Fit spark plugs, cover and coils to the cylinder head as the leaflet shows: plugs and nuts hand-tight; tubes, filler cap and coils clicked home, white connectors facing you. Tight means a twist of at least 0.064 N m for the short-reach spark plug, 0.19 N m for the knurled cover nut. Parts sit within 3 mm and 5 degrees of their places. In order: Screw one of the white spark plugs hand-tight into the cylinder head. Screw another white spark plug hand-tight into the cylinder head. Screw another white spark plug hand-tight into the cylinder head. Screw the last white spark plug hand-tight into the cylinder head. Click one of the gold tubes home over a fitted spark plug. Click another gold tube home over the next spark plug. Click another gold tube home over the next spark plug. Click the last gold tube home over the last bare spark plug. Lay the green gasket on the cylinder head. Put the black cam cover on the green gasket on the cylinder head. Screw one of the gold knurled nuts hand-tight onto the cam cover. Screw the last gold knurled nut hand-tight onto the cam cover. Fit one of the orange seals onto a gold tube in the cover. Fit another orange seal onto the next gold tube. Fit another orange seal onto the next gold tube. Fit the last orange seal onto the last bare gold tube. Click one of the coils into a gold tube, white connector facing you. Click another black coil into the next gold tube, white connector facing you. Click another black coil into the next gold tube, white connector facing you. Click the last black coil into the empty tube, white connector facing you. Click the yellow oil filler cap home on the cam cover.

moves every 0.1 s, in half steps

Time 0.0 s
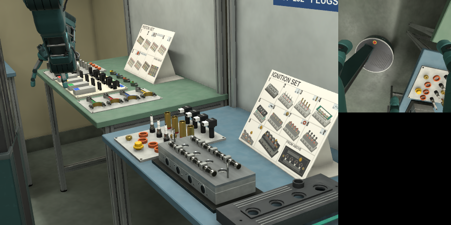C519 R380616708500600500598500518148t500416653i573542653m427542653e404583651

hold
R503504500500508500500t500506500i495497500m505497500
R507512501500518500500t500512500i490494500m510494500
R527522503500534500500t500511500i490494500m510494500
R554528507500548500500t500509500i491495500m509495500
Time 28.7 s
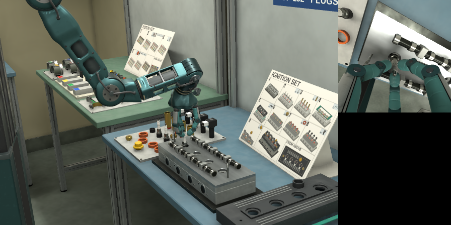C519 R505649636500600500543500410013t500486652i512507653m487508652e449598602

R500500500499552501500t500500499i498499499m502499499
R499500499499600501500t500503498i494497496m507496496
R497500500500620500500t500507496i489494493m512493493
R499500501501624499500t500510495i487492491m515491491
R500500503500624497500
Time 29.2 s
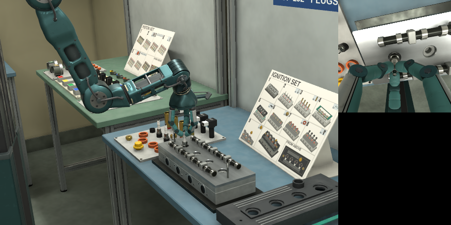C519 R505649635499600500466499406006t500490650i509505651m489506651e437603600

R499498504500618497500t500506497i490494494m510494494
R499498504500570497500t500502499i497498498m503498498
R500498506501514499500t500499500i501500500m499500500
R499500504500450500500t500498500m499501500
R499500501500402500500
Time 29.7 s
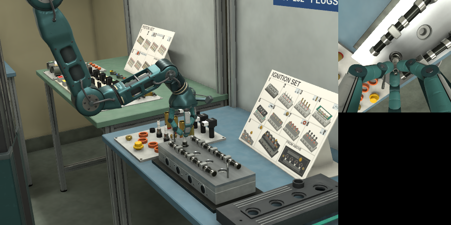C519 R504649636499600500433500426009t500489650i512507652m488507651e432604600

R500500500500380500500
R503500500500374500500
R504500501500374500500t500501500
R503498503501384501500t500498502i501501501m500500501
R501498501501432501500t500501502m498501501
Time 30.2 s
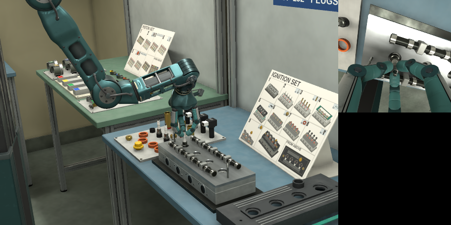C519 R505649636500600500534500406010t500488651i511506651m487508652e447598602

R500500500500488500500t500499500i499499499m502499499
R500500497499552501500t500503498i493496496m508495496
R499500499499598501500t500507495i487493492m514492492
R500500500500620500500t500509495i487492492m515491491
R499500501501626499500
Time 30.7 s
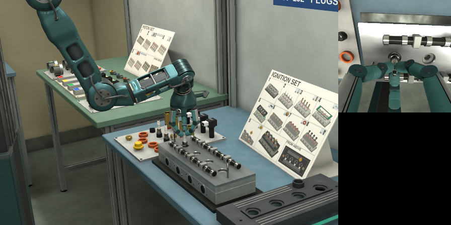C519 R505649635499600499488499401006t500490650i509505650m489507651e440601600

R497498503500626497500
R497498503500616497500t500505498i491495495m510494494
R499498504500570497500t500502499i497498498m503498498
R499498504501514499500t500499500i500500499m499500500
R499498504500450500500i499500500
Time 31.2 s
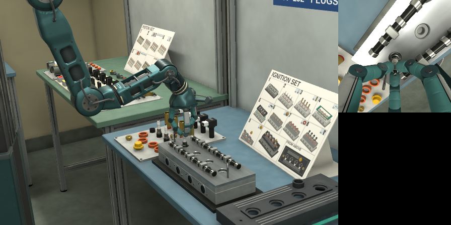C519 R505649635500600500425500434008t500489650i511506651m488507651e431604600

R499500501500404500500
R501500501500380500500t500501500
R501500501500374500500i497498498
R501500501500376500500
R501500501501384501500t500496502i500500501m499500500
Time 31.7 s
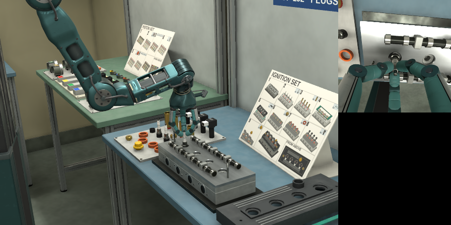C519 R504649636500600499514499401008t500489650i510506651m488507651e444600601

R501498501501430501500t500501500i495497498m505497498
R501498501501488501500t500506497i489494494m512493494
R500500500500552500500t500510495i486492491m516491491
R500500500499598499500t500506497i490494494m512493493
R499498499499620499500t500503498i492495495m511494494
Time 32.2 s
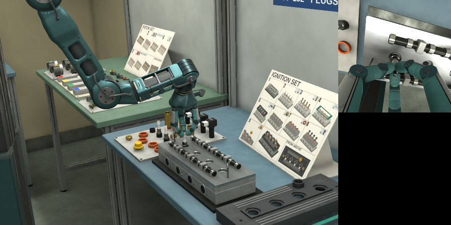C519 R505649636500600499510499400005t500491650i509505650m488507651e443600601

R497498500500626500500t500504498i490494494m512493493
R497500500500626500500t500506497i488493493m514492492
R499498501501618499500i487493492
R497498503501576496500
hold
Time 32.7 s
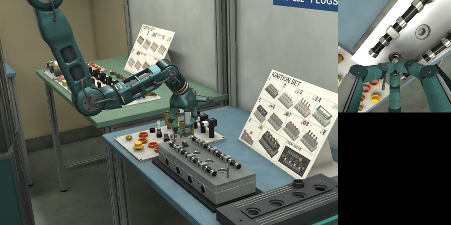C519 R505649635499600500423500437005t500491650i509505651m489507651e431604600

hold
R499498504500500500500
R499500501
hold
hold
hold
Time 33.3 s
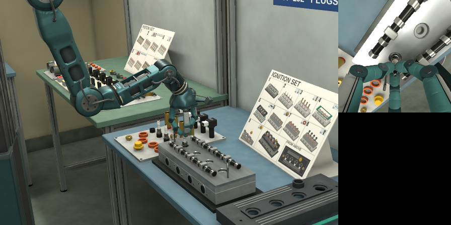C519 R505649635500600500421500438005t500491650i509505651m489507651e431604600

R499498504500496500500t500505497i489494493m512494493
R497498506500484500500t500502499i495497497m505497497
R496498504499444501500t500499500i501500500m499500500
R497500503499402501500
R499500501500378500500
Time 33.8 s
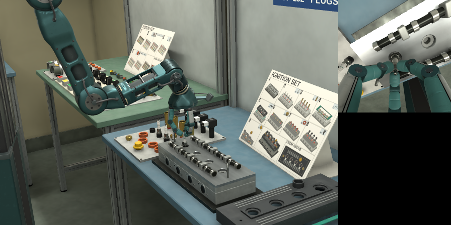C519 R504649636500600499459499409009t500489650i511507652m488507651e434603600

R501500501501374501500
R501500501501374501500
R503498500501384501500t500495503i501501501m500500501
R501498501501430501500t500499500i496498498m504498498
R501498501500488500500t500505498i490494495m510494495
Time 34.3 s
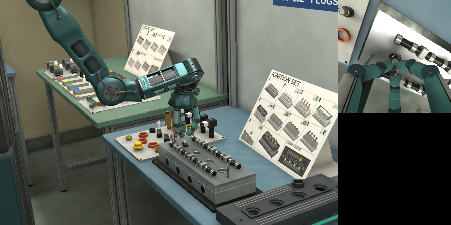C519 R505649636500600500544500410009t500487651i510506651m487507652e449598602

R500500500500552500500t500511494i485492491m516491490
R500500500500598500500t500508496m515491491
R499500499500622500500
R497498500499626499500
R496498502499626499500
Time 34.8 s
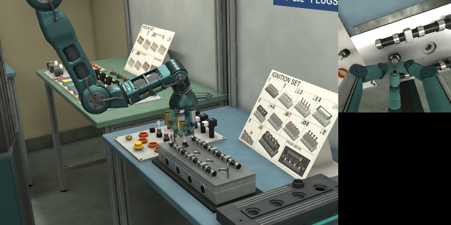C519 R505649635499600499456499410005t500491650i508505650m488507651e437603600

R497498503501616499500t500505498i491495495m511494494
R497498503503570497500t500502499i497498498m504498498
R499498504500514497500t500499500i500500499m499500500
R497500503499450499500i500500499
R497500503499404501500
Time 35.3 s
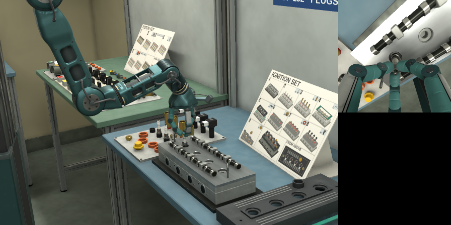C519 R504649636500600500441500419009t500489650i511507651m488507651e432604600

R499500501500380500500i498499499
R501500501500376500500
R503500500501374501500i497498499
R501498501501384501500t500495502i502501501m500500501
R501498501501430501500t500498501i499500500m502499499
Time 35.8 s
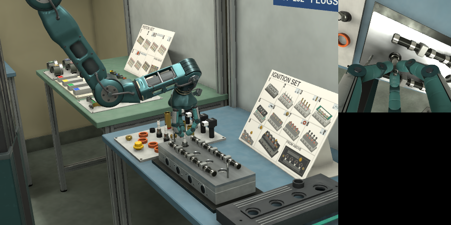C519 R504649636500600500541500409011t500487651i511507651m487508652e447598602

R501498501500488500500t500503499i493496497m508495496
R501500499500552500500t500510495i487493492m515492491
R500500500500598500500t500510495i488493492m515491491
R499500499500620500500t500507497
R497498500500626500500t500506497
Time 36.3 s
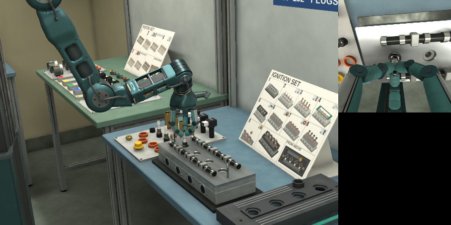C519 R505649635499600500477499403005t500491650i509505650m488507651e440601600

R496498502499626499500
R497498503500618497500t500505498i492495495m510494494
R497498503501572496500t500502499i497498498m503498498
R499498504501514499500t500499500i500500499m499500500
R497500503500448500500i499500500
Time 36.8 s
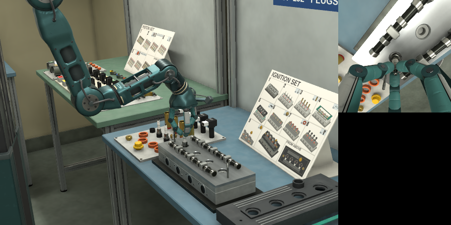C519 R505649636499600500427500431008t500490650i511506651m488507651e431604600

R499500501500402500500
R499500501500380500500
R501500501500376500500
R501500501500376500500t500501500i497498498
R501498501501384501500t500495503i502501501m498501501
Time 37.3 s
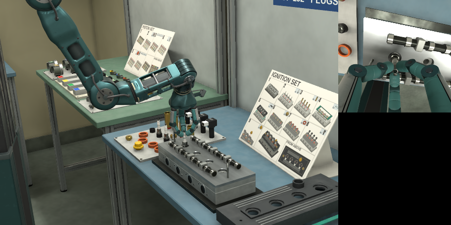C519 R504649636501600499525499403009t500489650i511506651m487507651e444600601

R501498501501430501500t500499500i497498498m504498498
R501498501501488501500t500505497i491495495m511494494
R501500499500552500500t500511495i486492492m516491491
R500500500499598499500t500508496
R499500499499620499500
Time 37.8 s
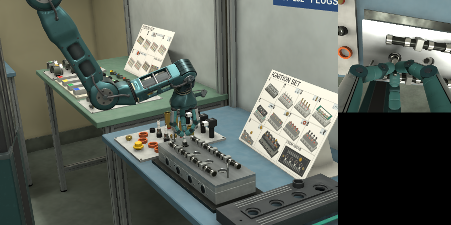C519 R505649636500600499499499400005t500491649i508505650m488507651e443600601

R497500500500626500500
R497500500500626500500
R497498503501616499500
R497498503501574496500
R497498503500530497500
